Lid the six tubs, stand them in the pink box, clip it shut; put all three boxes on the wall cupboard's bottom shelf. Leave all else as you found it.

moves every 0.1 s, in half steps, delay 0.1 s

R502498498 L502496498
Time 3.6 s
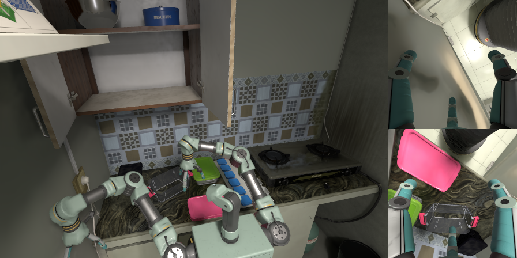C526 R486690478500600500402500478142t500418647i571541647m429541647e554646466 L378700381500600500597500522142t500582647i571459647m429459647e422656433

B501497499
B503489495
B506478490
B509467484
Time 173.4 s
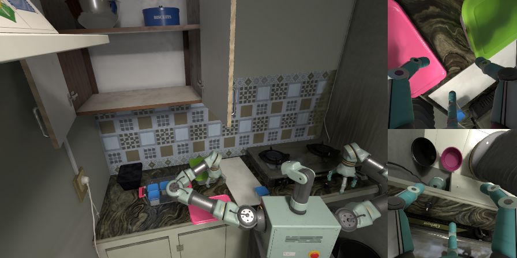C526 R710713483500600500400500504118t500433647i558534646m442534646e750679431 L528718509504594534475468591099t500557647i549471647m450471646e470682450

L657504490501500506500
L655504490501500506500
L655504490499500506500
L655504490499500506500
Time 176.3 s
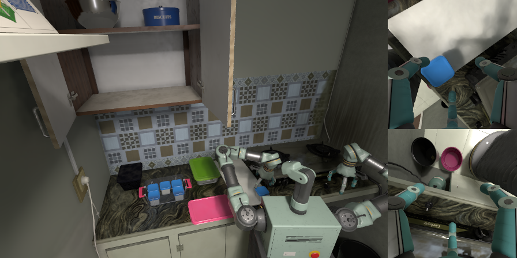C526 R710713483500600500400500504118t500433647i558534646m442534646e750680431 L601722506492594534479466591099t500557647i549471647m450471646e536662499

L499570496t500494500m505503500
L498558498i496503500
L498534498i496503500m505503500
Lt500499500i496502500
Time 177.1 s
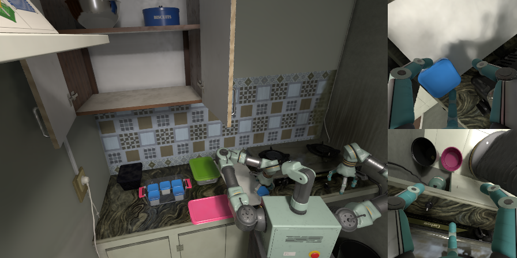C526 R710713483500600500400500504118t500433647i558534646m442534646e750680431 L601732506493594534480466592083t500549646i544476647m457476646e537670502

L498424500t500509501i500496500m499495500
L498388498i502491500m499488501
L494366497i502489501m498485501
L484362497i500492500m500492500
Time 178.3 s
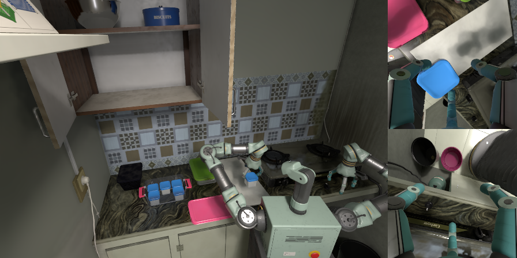C526 R710713483500600500400500504118t500433647i558534646m442534646e750680431 L577702506493594534480466592086t500549646i544472647m456473647e511653483

L345500500m503503500
L343500500i496503500m504503500
L343500500
L343500500i496502500
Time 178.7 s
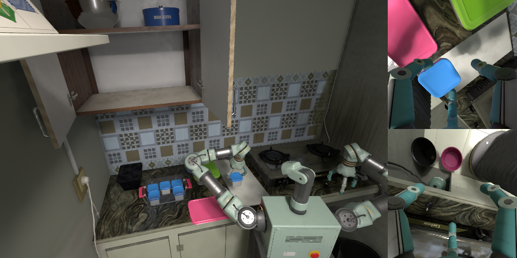C526 R710713483500600500400500504118t500433647i558534646m442534646e750680431 L554702506493594534480466592084t500549646i544475647m456475647e491659470

L343500500500498500500m504501500
L343500500m505501500
L345500500i496501500
L345500500
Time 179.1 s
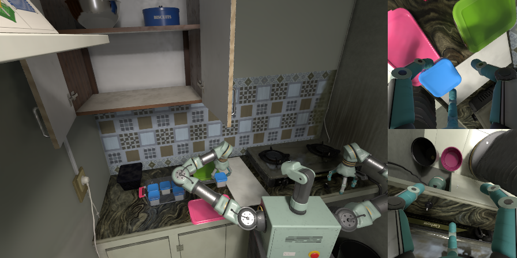C526 R710713483500600500400500504118t500433647i558534646m442534646e750680431 L530702507493594533479466592083t500549646i543476647m457476647e476668454

L345500500m505500499
L345500498i495501499
L345500498
L345500498
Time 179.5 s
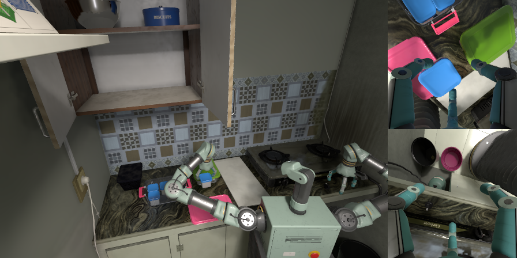C526 R710713483500600500400500504118t500433647i558534646m442534646e750680431 L506702507493594533479466592083t500549646i544476647m457476647e468678440

L345500500i494501500
L345500500500498502500
L345500500m506500500
L345500500i494500500
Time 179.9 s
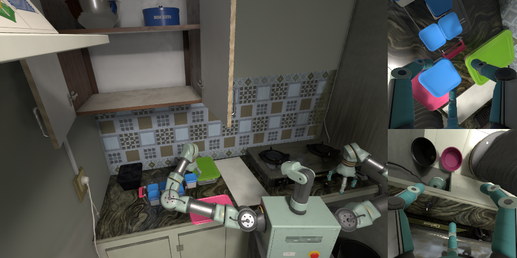C526 R710713483500600500400500504118t500433647i558534646m442534646e750680431 L483703507494594533479466592083t500549646i543476646m457476646e465686433

L345500500
L349502499
L370510499
L394518498
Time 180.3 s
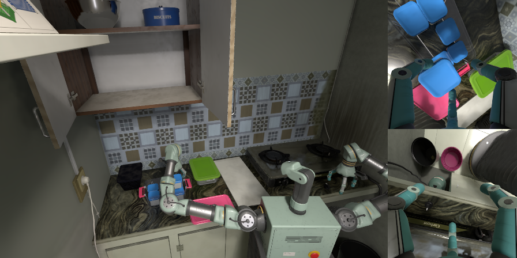C526 R710713483500600500400500504118t500433647i558534646m442534646e750680431 L459703507493594533478466592083t500549646i543475647m457475647e464688431

L425520498
L449516498m507501500
L472508499i493501500
hold
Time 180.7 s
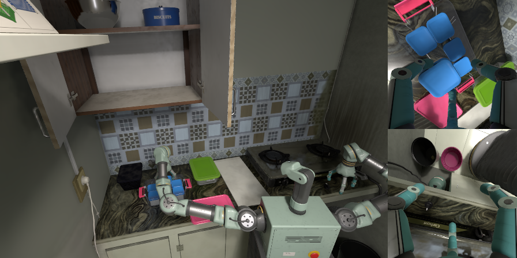C526 R710713483500600500400500504118t500433647i558534646m442534646e750680431 L445706507493594533478466592083t500549646i543475647m457475647e464689431

hold
hold
Li493501499
Lm507502499
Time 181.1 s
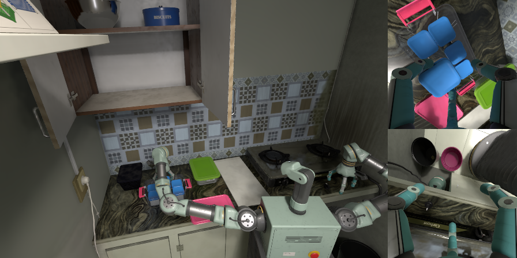C526 R710713483500600500400500504118t500433647i558534646m442534646e750680431 L443707507493594533478466592083t500549646i543475647m457475647e464689431

hold
Li493501499m508502499
L505496497
hold
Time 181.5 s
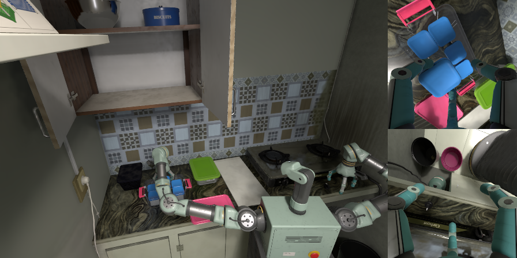C526 R710713483500600500400500504118t500433647i558534646m442534646e750680431 L443707507493594533478466591083t500549646i543475646m457476646e464689431

hold
L504496499
L502496498i492501500
hold
Lm508501500
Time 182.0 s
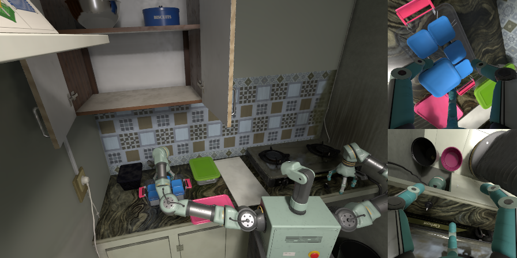C526 R710713483500600500400500504118t500433647i558534646m442534646e750680431 L444707507493594533478466591083t500549646i543475647m457476646e464689431

hold
L503508496i491502499
L503530496498500500500
L503554496498500498500
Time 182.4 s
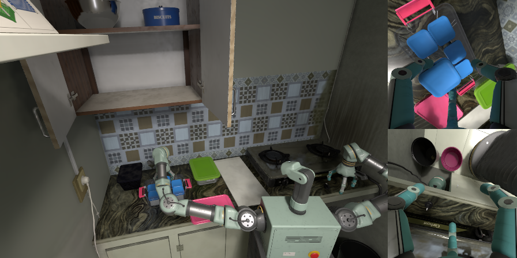C526 R710713483500600500400500504118t500433647i558534646m442534646e750680431 L444708507493594533478466592083t500549646i543475647m457476647e464690430

L500572498496500497500
L502576500
L501572504498500498500
L500568508m509501499
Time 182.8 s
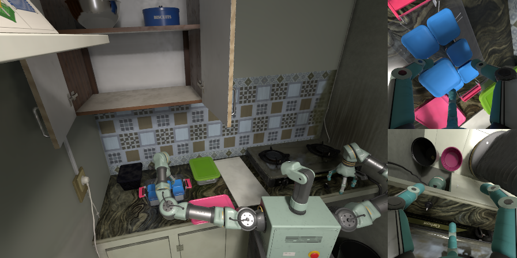C526 R710713483500600500400500504118t500433647i558534646m442534646e750680431 L444718507494595532478468592083t500549646i543476647m457475647e463693428

L498562512
L498556510
L500542500
L503528494
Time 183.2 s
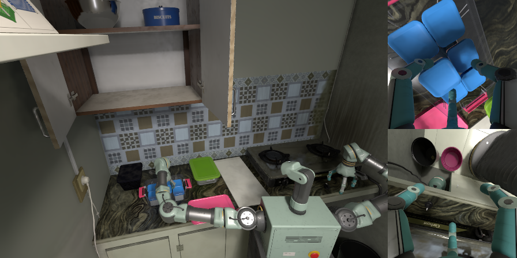C526 R710713483500600500400500504118t500433647i558534646m442534646e750680431 L443728509494595531478468592083t500549646i543476647m457476647e463696427

L504516491
L504510493t500506500i497498500m503497499
Li498497500m502497499
L500502498t500505500i499497500m501497499
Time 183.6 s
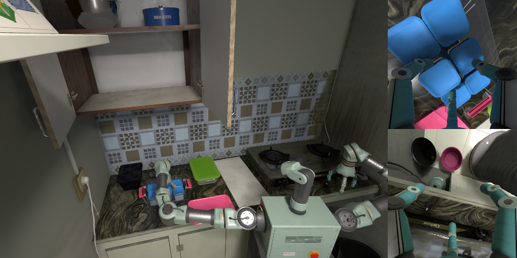C526 R710713483500600500400500504118t500433647i558534646m442534646e750680431 L444731509494595532478468592086t500552647i543475647m457474646e463698425

L500500498i500497500m501498500
Li501497500m500498500
Lm499498501
Li502497500m498498501
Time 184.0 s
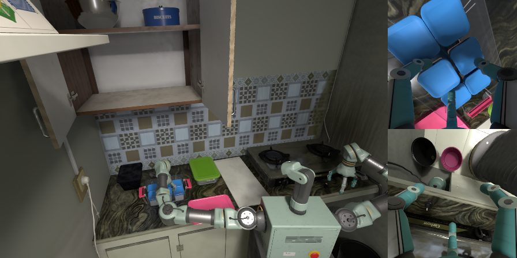C526 R710713483500600500400500504118t500433647i558534646m442534646e750680431 L444731509494595532478468592090t500555647i544473646m456473646e463698425

Lm497498501
Li503497500
Li503497500m496498500
Li504497500m496498500
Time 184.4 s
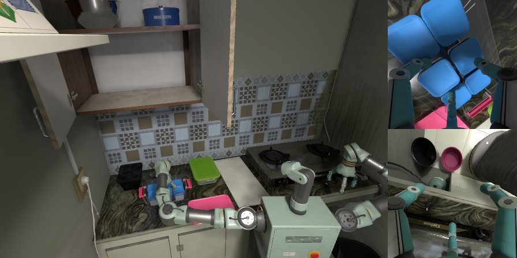C526 R710713483500600500400500504118t500433647i558534646m442534646e750680431 L444731509494595532478468592091t500555647i545472646m455472647e463698425

Lm495498500
Li505497500m495498500
Lm495498500
Li505498500
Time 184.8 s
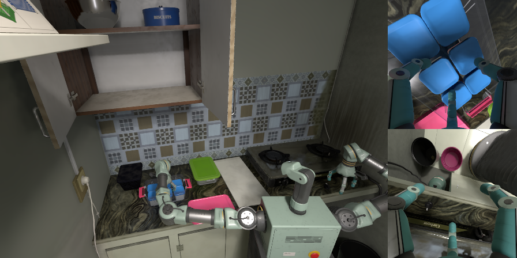C526 R710713483500600500400500504118t500433647i558534646m442534646e750680431 L444731509494595532478468592093t500555647i547472646m453472646e463698425

L500500498m495498500
Li504498500
Li504498501
Lm495498500
hold
Li504499500m494497500
L498496498
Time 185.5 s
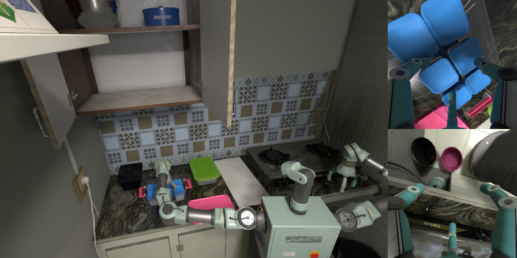C526 R710713483500600500400500504118t500433647i558534646m442534646e750680431 L444731509494595531478468592094t500555647i548472647m453473647e463698425

L498488498
L501470496t500502500i506497499m492496500
L501450496i506497499
L502430498i501500500m499499500
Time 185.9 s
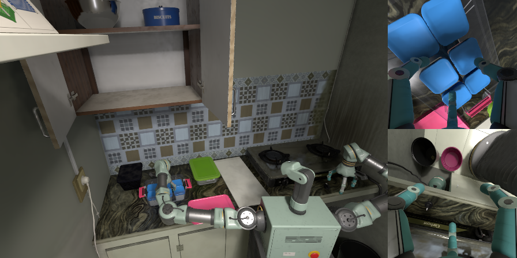C526 R710713483500600500400500504118t500433647i558534646m442534646e750680431 L443729509494595531478468592102t500556647i552470647m447470647e463697426

L502414498i498501500m503502500
L502414498m504502500
L502426498i498501500
L502446498m502501500
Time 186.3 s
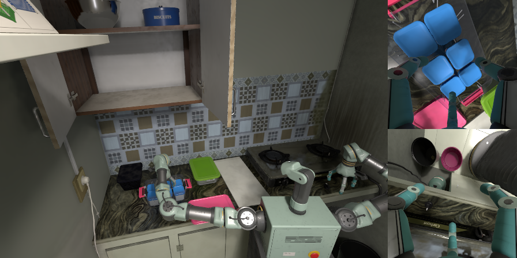C526 R710713483500600500400500504118t500433647i558534646m442534646e750680431 L443719509494595532478468592101t500557647i551471646m448470647e463694429

hold
L500482498i499500500
hold
hold
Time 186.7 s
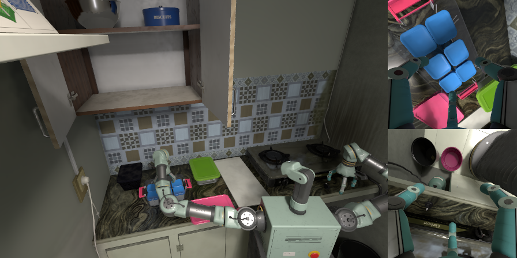C526 R710713483500600500400500504118t500433647i558534646m442534646e750680431 L444713509494595532478468592100t500557647i551471647m450471647e464691431

hold
hold
R500490498e500492502 L503490496e500488500
R500476498e500478502 L503476496e500474500
R500458498e499460504 L503456496e502456502
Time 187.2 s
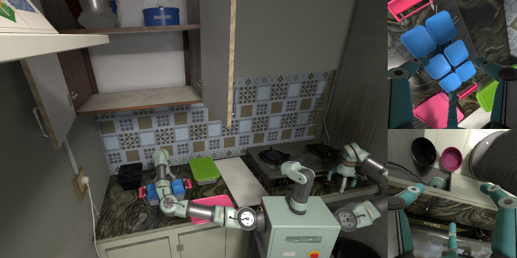C526 R710713483500600500400500504118t500433647i558534646m442534646e750680431 L443713509494595531478468592099t500557647i550471646m450471647e464691431

R502440498e497444504 L500438498e501442506
R502434498e497438504 L500432498e501436506
R502434498e497438504 L500432498e501436506
R501438496e499442504 L501438496e501440504
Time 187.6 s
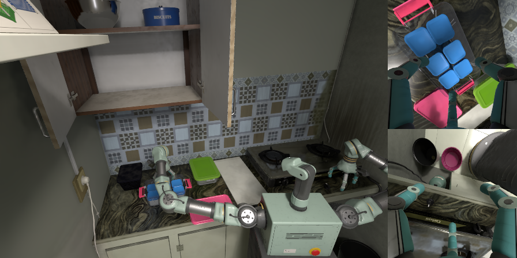C526 R710705483500600500400500504118t500433647i558534646m442534646e749673431 L444705509494595532478468592099t500557647i550471646m450471647e464684431

R501440496e500442502 L503438496e501442504
R501442496e500444502 L503440496e502442502
R502446498e500446502 L502444498e502444502
R502450498e500448502 L500448498e500446502
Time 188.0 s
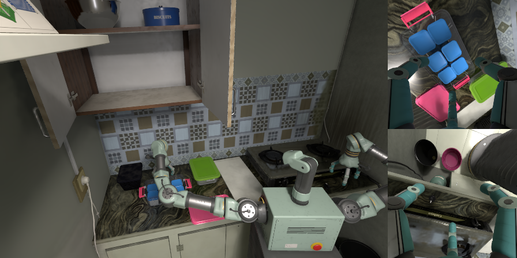C526 R710696483500600500400500504118t500433647i558534646m442534646e749664431 L444696509494595531478468592099t500557647i550471646m450471647e464675431

R502458498e502452500 L500456498e500450500
Re502464498
hold
hold
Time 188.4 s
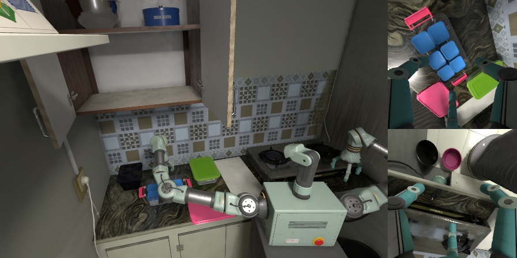C526 R710689483500600500400500503118t500433647i558534646m442534646e750656431 L444689509494595531478468592099t500557647i550471646m450471647e464667431

hold
R500496498
hold
hold
R491510492504484503500 L546500493496500497500t500509500i507496500m493495500
